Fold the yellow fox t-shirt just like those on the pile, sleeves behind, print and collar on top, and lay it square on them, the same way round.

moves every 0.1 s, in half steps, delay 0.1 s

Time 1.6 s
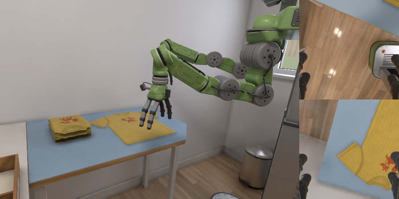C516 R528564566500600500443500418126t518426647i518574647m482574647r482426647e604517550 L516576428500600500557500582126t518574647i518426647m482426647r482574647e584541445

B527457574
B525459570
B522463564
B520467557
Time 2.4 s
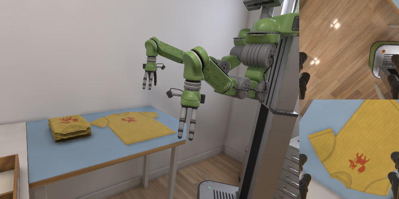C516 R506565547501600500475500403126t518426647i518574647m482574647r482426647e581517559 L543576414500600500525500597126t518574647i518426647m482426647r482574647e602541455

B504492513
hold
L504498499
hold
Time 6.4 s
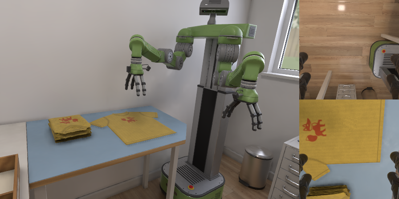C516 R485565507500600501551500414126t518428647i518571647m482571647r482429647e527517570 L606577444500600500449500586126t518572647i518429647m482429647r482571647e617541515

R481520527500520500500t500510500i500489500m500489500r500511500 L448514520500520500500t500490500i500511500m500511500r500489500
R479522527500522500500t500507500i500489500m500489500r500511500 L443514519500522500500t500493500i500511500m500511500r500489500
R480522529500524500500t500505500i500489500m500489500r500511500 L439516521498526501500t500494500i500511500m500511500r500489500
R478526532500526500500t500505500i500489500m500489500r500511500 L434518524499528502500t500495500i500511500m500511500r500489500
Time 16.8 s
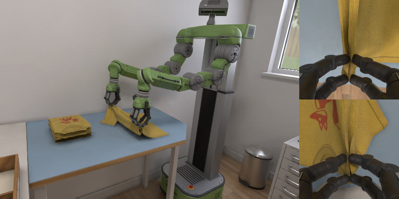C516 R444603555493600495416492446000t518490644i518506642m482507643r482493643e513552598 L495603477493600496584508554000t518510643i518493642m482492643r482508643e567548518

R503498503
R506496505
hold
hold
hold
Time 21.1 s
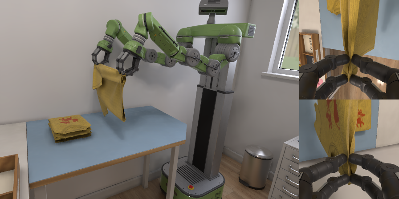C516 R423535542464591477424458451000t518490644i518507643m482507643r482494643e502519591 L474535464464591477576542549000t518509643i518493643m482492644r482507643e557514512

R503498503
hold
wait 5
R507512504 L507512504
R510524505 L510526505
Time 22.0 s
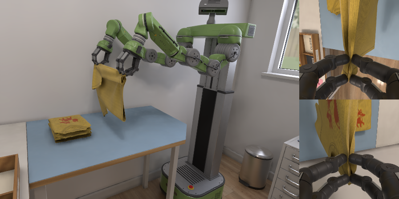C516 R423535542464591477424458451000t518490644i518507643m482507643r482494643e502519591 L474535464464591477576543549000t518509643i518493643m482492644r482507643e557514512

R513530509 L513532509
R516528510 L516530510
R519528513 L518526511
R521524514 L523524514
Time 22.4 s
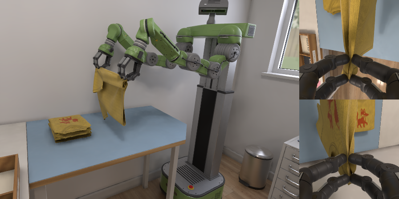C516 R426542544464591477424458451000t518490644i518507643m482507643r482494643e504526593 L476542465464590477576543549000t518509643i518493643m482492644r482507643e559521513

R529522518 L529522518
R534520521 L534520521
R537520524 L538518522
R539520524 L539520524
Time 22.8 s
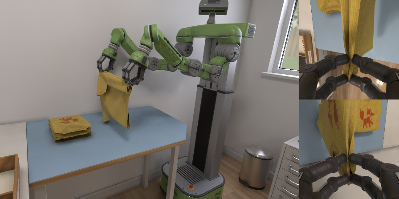C516 R431547547464590477424457451000t518490644i518507643m482507643r482494643e508534595 L482547468464590477576543549000t518509643i518493643m482492644r482507643e563529516

R539522524 L539524524
R539526524 L539526524
R537528524 L538528522
R536530522 L536530522
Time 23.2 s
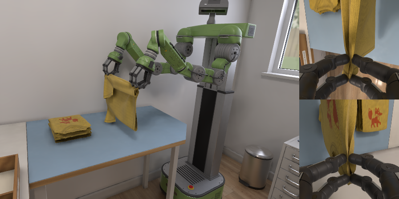C516 R439552552464590477424457451000t518490644i518507643m482507643r482494643e514543599 L490552474464590477576543549000t518509643i518493643m482492644r482507643e569538520

R536532522 L534532523
R536534522 L536532522
R536534522 L536534522
R536536522 L536536522
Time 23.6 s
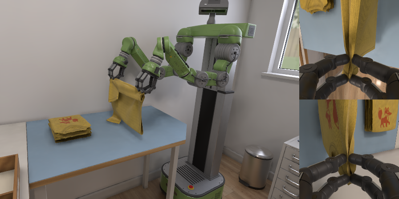C516 R446559557464590477424457451000t518490644i518507643m482507643r482494643e520551603 L497559478464590477576543549000t518509643i518493643m482492644r482507643e576546524

R534536523 L536538521
R534538523 L536538521
R536540522 L536540522
R536540522e518522511 L536540522e538524522
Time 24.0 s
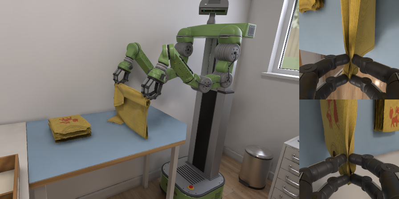C516 R454567562464590477424457451000t518490644i518507643m482507643r482494643e528559608 L504568483464590477576543549000t518509643i518493643m482492644r482507643e584554528

R536540522 L536540522
R536540522 L536540522
R536540522 L536540522
R536540522 L536540522
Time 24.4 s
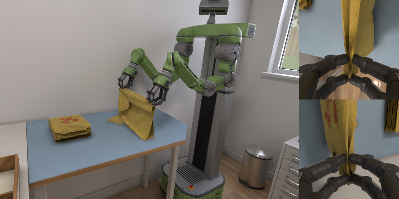C516 R461576567464590477424457451000t518490644i518507643m482507643r482494643e536567613 L512576488464590477576543549000t518509643i518493643m482492644r482507643e593560534

R536540522 L536540522
R536540522 L536538522
R536538522 L536538522
R536538522 L536540522
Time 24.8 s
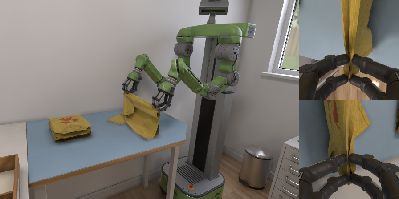C516 R469585571464590477424457451000t518490644i518507643m482507643r482494643e545574618 L520585493464590477576543549000t518509643i518493643m482492644r482507643e602566539

R534540523 L534540523
R534540523 L534540523
R534538521 L534540521
R532538522 L533538519
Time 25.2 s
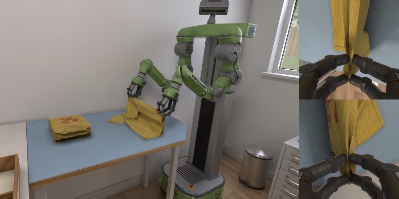C516 R476594576464591477424457451000t518490644i518507643m482507643r482494643e554579624 L527594498464590477576543549000t518509643i518493643m482492644r482507643e611571544

R531538520 L533538519
R533536519 L533536519
R533534519 L531534520
R531534520 L531534520
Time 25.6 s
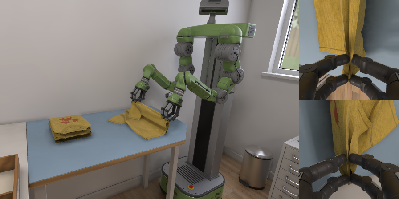C516 R483602580464591477424458451000t518490644i518507643m482507643r482494643e564582629 L534603502464590477576543549000t518509643i518493643m482492644r482507643e620575548

R529532520 L531532520
R529530520 L531530520
R531528520 L531528520
R531526520 L529526518
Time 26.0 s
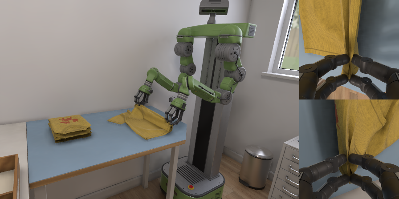C516 R489610585464591477424458451000t518490644i518507643m482507643r482494643e572584635 L540610506464590477576543549000t518509643i518493643m482492644r482507643e629576553

R529522518 L529522518
R529522518 L529522518
R528520517 L528520517
R526518517 L528516517
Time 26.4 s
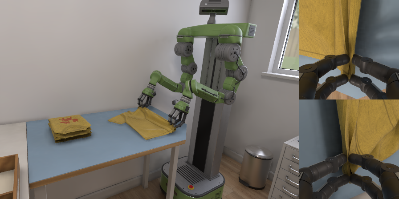C516 R495615589464591477424458451000t518490644i518507643m482507643r482494643e581584639 L546615510464591477576543549000t518509643i518493643m482492644r482507643e636577556

R526514517 L528514517
R524512516 L523512514
R516508510 L513508509
hold
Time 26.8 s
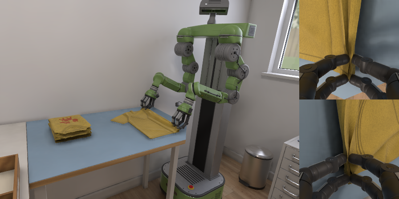C516 R501619592464591477424458451000t518490644i518506643m482507643r482494643e588582643 L552618513464590477576543549000t518509643i518493643m482492644r482507643e643576559

hold
L500500500
hold
hold
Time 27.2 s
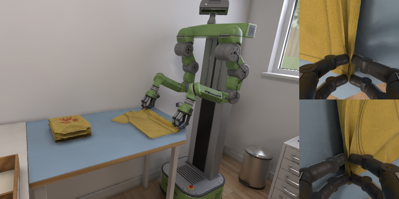C516 R502619592464591477424458451000t518490644i518506643m482507643r482494643e588582644 L552619514464590477576543549000t518509643i518493643m482492644r482507643e644576559

R500500500
R498500501 L500500500
hold
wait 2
R500498500499500498500t500527483i500464474m500463473r500536473 L500498500501500498500i500536475m500538473r500464474
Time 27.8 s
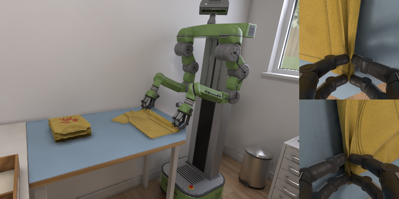C516 R501619592464591477424458451000t518490644i518506643m482507643r482494643e588582644 L552619514464590477576543549000t518509643i518493643m482492644r482507643e644576559

R500498500501500496500t500519490i500474485m500473484r500526484 L500496500503500497500t500482491i500525485m500528483r500474484
R502498499505500494500t500501499i500498499m500497498r500503498 L501496502505500494500t500499500i500503499m500505498r500497499
R502496501505500494500t500493503i500510504m500509503r500490503 L502498501504500493500t500508503i500490503m500492502r500509503
R506496505504500493500t500486503i500518504m500517503r500483503 L505496503504500493500t500515503i500482503m500484502r500517503
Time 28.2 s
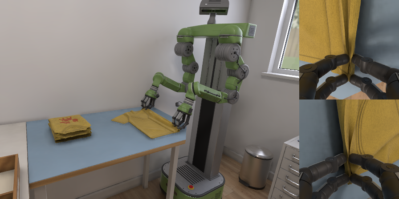C516 R502619592467592479423461450002t518489644i518507643m482508644r482492644e586583643 L552619514467592479578539550002t518511644i518492643m482491644r482509644e642576559

R508496506506500492500t500483502i500522503m500520503r500479503 L510496505504500493500t500518502i500479503m500481502r500520503
R512496507506500492500t500490500i500512501m500512501r500488501 L513496509504500493500t500510501i500488502m500488501r500512501
R516498510506500492500t500498500i500504500m500504500r500496500 L513496509506500492500t500502500i500496500m500496500r500504500
R518494511506500492500i500499500 L516494512506500492500t500498500i500501500m500501500r500499500
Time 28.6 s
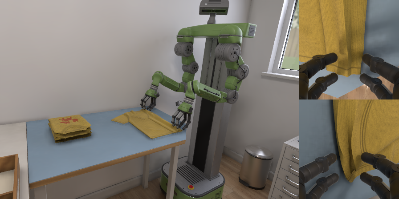C516 R504618594473595482421467449038t518473647i518527647m482526647r482474646e584582642 L554618515472594482580533551038t518527647i518473647m482473647r482527647e640575558

R518490511504500493500m500499500r500501500 L518490511504500493500
R516484510503500491500 L517484509504500493500
R516478510505500490500 L515476508506500492500
R511470507506500492500 L511470507506500492500
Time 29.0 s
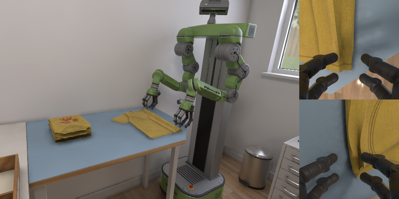C516 R507615596478597485419474448035t518475647i518526647m482525647r482475646e584582641 L558615517478596486581526552035t518525647i518475647m482475646r482525647e640574558

R506464505506500492500 L506464505505500490500
R502460501506500492500 L502460501505500490500
R500462500506500492500 L500462500504500493500
R500476500 L500476500503500495500
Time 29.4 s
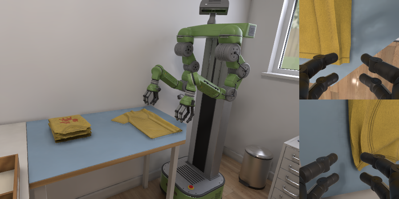C516 R509607597484598489418481447035t518475647i518526647m482525647r482475646e580579639 L559607518484598490583519553035t518525647i518475647m482475646r482525647e636571556

hold
R500498500
R500498500
R499500498t500503500i500497500m500497500r500502500 L498500501t500497500i500503500m500502500r500497500
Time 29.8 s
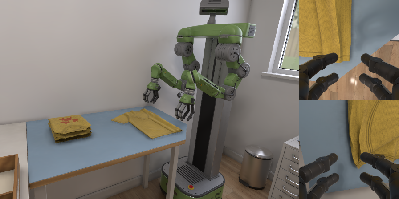C516 R509605597485598491417482446035t518475647i518526647m482525647r482475646e578577638 L559606518485598490583517553035t518525647i518475647m482475646r482525647e634570555

R491510492503500495500t500506500i500494500m500495500r500508500 L488510495503500495500t500496499i500505499m500505499r500495499
R483520484505500490500m500495500r500509500 L478520490507498489500t500487496i500518494m500518494r500481494
R475528478509502487500t500506500i500494500m500495500r500505500 L470528484509498487500t500499500i500501500m500501500r500499500
R471530473510500484500t500505500i500494500m500495500r500504500 L465530481509500487500t500492498i500511497m500510497r500489497
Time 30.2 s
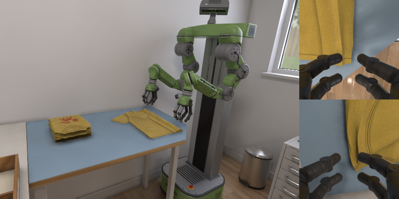C516 R506608595490599493417488446024t518481647i518520647m482521647r482482646e574577636 L556609517491599494583511554016t518517644i518485644m482485644r482514644e630570553

R473526475508500485500t500501500i500498500m500499500r500501500 L468526483509500487500t500505502i500493503m500493503r500507503
R480522481507500489500t500506498i500491497m500491497r500509497 L475522487507500489500r500506502
R491518490505500494500t500501500i500499500m500497500r500501500e482492489 L488518495505500494500
R499512498e498498499 L498514501
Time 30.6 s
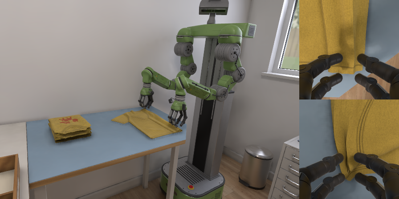C516 R501615590500600500416500446012t518486646i518514646m482514645r482487645e563576629 L550615514500600500584500554024t518520646i518481646m482481646r482519646e618569547

R503512503498500501500i500502501m500502501e505504503 L502512501
R503516503 L502516501
R500518500 L500516500
R500518500 L500518500
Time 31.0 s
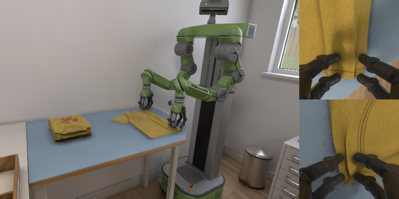C516 R501618590500600500416500446014t518485647i518515647m482515646r482485646e563576629 L550618514500600500584500555026t518521646i518479647m482479646r482521647e617571547

R500516500 L502516499
R501512502 L502512501
R502506501 L502506501
hold
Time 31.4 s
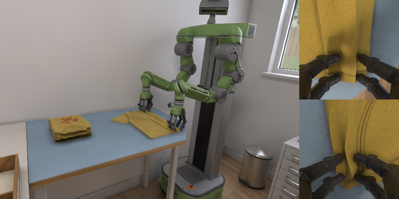C516 R501621590501600500416500446014t518485647i518515647m482515646r482485646e564578629 L550621514500600500584500555026t518521646i518479647m482479646r482521647e618572547

hold
Ri500501500
R502500501t500497499i500503500m500502500r500497500 Lt500502500i500498500m500498500r500502500
R505500503t500496499i500504500 L503502503i500497500m500497500r500503500
R506500505t500496500i500504500m500502500r500496500 L505502503t500502500i500496500m500496500r500504500
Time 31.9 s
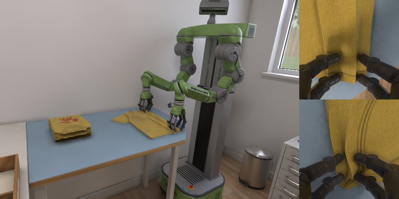C516 R501621590500600500416500446016t518484646i518516646m482516646r482484646e564578630 L550621514500600500584500555028t518522646i518479646m482479646r482521646e618573547

R506500505t500496500i500506500m500504500r500495500 L506502505t500502500i500495500m500495501r500505500
R505500503t500495500i500507500m500504500 L506502505t500503500i500494500m500494501r500504500
R507500502t500494500i500508500m500505500r500496500 L505502503t500503500i500494500m500494501
R507500504t500496501i500508501m500504501r500497501 L505502503t500503500i500494501m500493501r500502500
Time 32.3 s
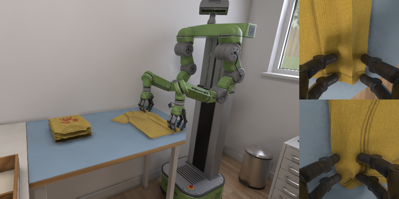C516 R502621591500600500416500446028t518478646i518522646m482520646r482479646e565578630 L551621514500600500584500555035t518525647i518474646m482475646r482526647e619573548

R506500505t500497501i500508501m500504500r500496500 L505502503t500503500i500494501m500493501r500502500
R506500505t500497500i500508501m500505500r500495500 L506502505t500503500i500494501m500492501r500503500
R506500505t500497500i500507501 L506504505t500503500i500494500m500493500r500503500
R505502503m500503500r500497500 L505504503
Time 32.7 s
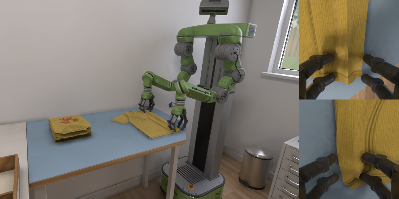C516 R503621592500600500416500446040t518474647i518529646m482526647r482474647e566578631 L551621515500600500584501555044t518529647i518469647m482469647r482529647e619573548

Li500497500
Lm500497501
Ri500502500 Li500500501m500498501
Ri500501500 Lm500499501
R502498499 L502500501i500501501
R500476500i500500501 L500484500m500499501
R497456497 L499468498i500501500m500500501
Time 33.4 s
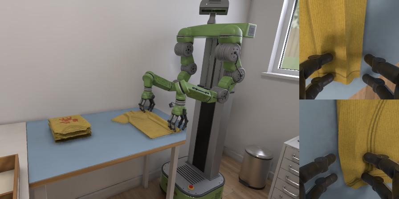C516 R504621592500600500416500446043t518472647i518531646m482528647r482472647e567578631 L552621515500600500584501555047t518531647i518467647m482467647r482530647e620573548

R493456492i500498500 L497462497i500502499m500502500
R489466485t500503500i500497500m500497500r500503500 L494466495t500497500i500504499m500503499r500497500
R477474472t500505500i500494500m500496500r500505500 L484472490t500492500i500509500m500508499r500492500
R462478459t500504500i500494500m500496500r500504500 L471476482t500489500i500512500m500512500r500489500
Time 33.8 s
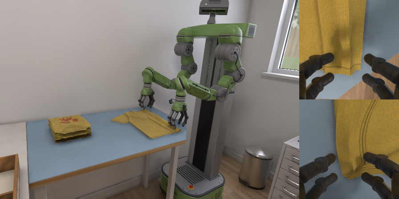C516 R502613590500600500416500446041t518473647i518530647m482527647r482473647e563575629 L551614514500600500584500555045t518530647i518469646m482468647r482530647e618570547

R448480445i500496499m500497499r500503499 L458480473t500495500i500505500m500511500r500495500
R438482435t500507498i500489497m500489497r500511497 L450484465t500496500i500505500m500505500r500495500e448480472
R433486431t501500500i500499500m500499500r500501500 L444486461i500503499m500502499r500497499
R432490429t500498500m500502501r500498501 L442488461t500492498i500511497m500509497r500489497
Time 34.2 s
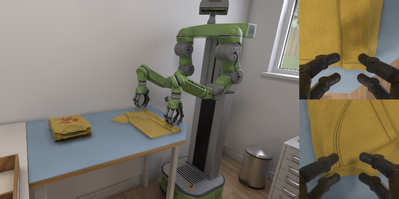C516 R491609578501600500416501446028t518478646i518522646m482521646r482479645e551571620 L542610508500600500584500555027t518521647i518478647m482479647r482521647e609567542

R437492431 L445494462t500498499i500503499m500503499r500497499
R441496436 L448496466t500501500i500499501m500500501r500502501
R445500442 L453500468
R446504445 L455502468t500502501r500503501
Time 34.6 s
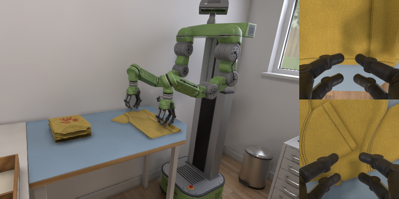C516 R477608563501600501416502446031t518477646i518523647m482523647r482478646e535567607 L530609500501600501584499555018t518517646i518483645m482483645r482516645e596564535

R448508447 L455504470
R451510448 L458506471
R454510451 L461510474
R457512455e462452465 L463510476e479500487
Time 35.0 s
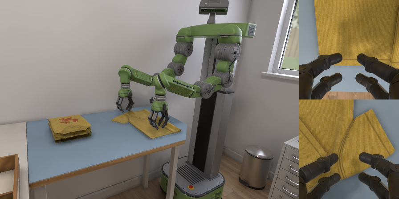C516 R465610551501600501416502446031t518476646i518523647m482523647r482477646e524561598 L520610493501600501584499555022t518519647i518481646m482481647r482519646e586562529

R461514460 L468510478e469490480
R467514468 L473510481e471484482
R482508482e480478483 L484506490
R494500495
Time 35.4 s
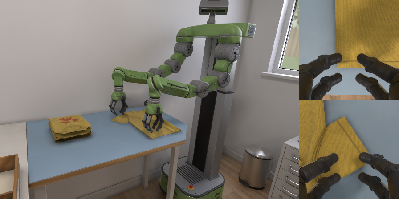C516 R457613542501600501416501446031t518476646i518523647m482523647r482477646e516552590 L512613488501600500584499555022t518519647i518481647m482481647r482519646e579559525

hold
hold
R502498501
L500500500
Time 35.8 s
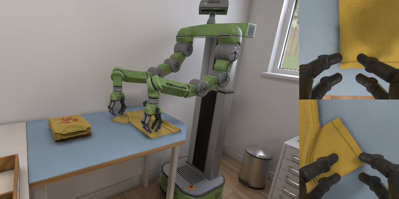C516 R456613541500600500416500446031t518476646i518523647m482523647r482477646e516551590 L511613487500600500584500555022t518519647i518481647m482481647r482519646e579558525

R502506501 L500506500
R503518503 L502518501
R505526503 L503526503
R505526503 L504528505
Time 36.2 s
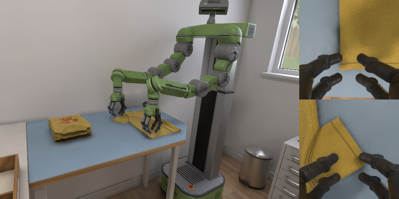C516 R456615541501600500416500446031t518476646i518523647m482523647r482477646e516551590 L511615487500600500584500555022t518519647i518481647m482481647r482519646e579559525

R503522503 L503522503
R501514504 L502514501
R502508501 L502508501
R502508501 L502508501
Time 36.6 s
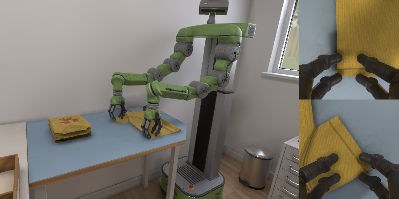C516 R456620541500600500416500446031t518476646i518523647m482523647r482477646e516552590 L511620488500600500584500555022t518519647i518481647m482481647r482519646e579561525

R502508501 L502508501
R503506503 L502506501
R505504503t500501500i500499500 L502504501t500497499i500504499m500504499r500497499
R506504505t500510497i500485495m500485495r500515495 L503504503t500491497i500513496m500513496r500487496
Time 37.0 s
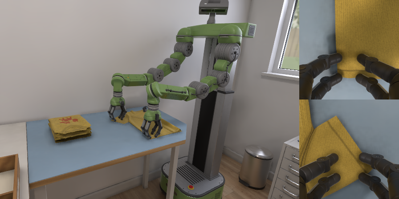C516 R456622541500600500416500446031t518476646i518523647m482523647r482477646e516552590 L512622488500600500584500555022t518519647i518481646m482481646r482519646e579562526

R508504506t500521492i500468486m500469486r500531487 L505504503t500482492i500526488m500526488r500474489
R508504506t500531484i500457474m500457474r500543474 L505504503t500474486i500536478m500536478r500464479
R507498504t500527485i500465476m500465476r500535476 L506500505t500475486i500533477m500534476r500466477
R508496506i500469479m500466477r500534477 L507498504t500477487i500531479m500533478r500468479
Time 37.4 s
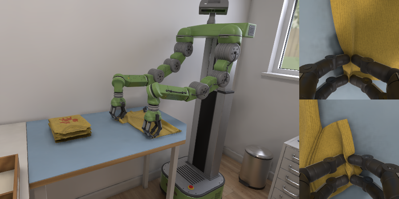C516 R457623542500600500416500446000t518489642i518505640m482508641r482493641e517554591 L512623488500600500584500555000t518510643i518494642m482492643r482508643e580562526

R508498506 L507500504t500475485i500534476m500536475r500465476
R508498506t500524486i500468478m500465477 L506500505t500474484i500535475m500536474r500464475
R508498506t500525486i500467478r500535477 L506500505m500537474
R507500504m500465476r500535476 L506500505r500464474
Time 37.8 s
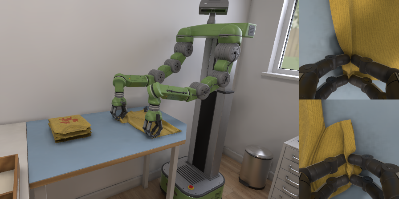C516 R458622543500600500416500446000t518490642i518505641m482508642r482493642e518556592 L513622489500600500584500555000t518509643i518494642m482493643r482508642e581563526

R506500505t500526485i500467477m500464475r500536475 L505500503i500536474
Ri500466476r500536474 Lm500537473r500463474
Rt500527484m500463474
Rr500537474
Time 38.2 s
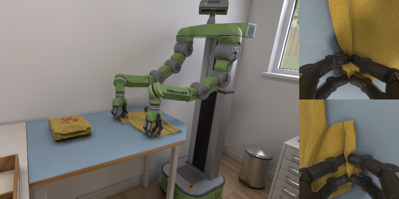C516 R459623543500600500416500446000t518490644i518506642m482507643r482492643e519557592 L514622489500600500584500555000t518509643i518494642m482493643r482507643e581563527

hold
Rt500527483i500465475
Rm500463473r500537473
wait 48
R503482503499500502500 L502494501499500502500
R505466503497500505500 L503488503497500505500t500473483
R507458504495500506500 L505484503495500506500
R511460507497500505500 L505484503495500506500
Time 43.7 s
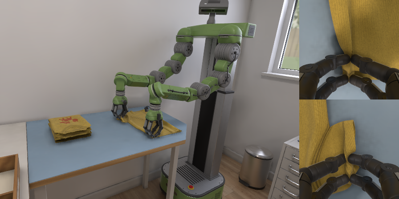C516 R459619543499600499416498446000t518490644i518506642m482507643r482493643e520558593 L514622489498600499584502555000t518509643i518494642m482493643r482507643e583564527

R513462509497500505500 L506486505497500505500
R515464508497500505500 L506486505497500505500
R518466511497500505500 L507486504497500505500
R521466513497500505500 L507488504497500505500
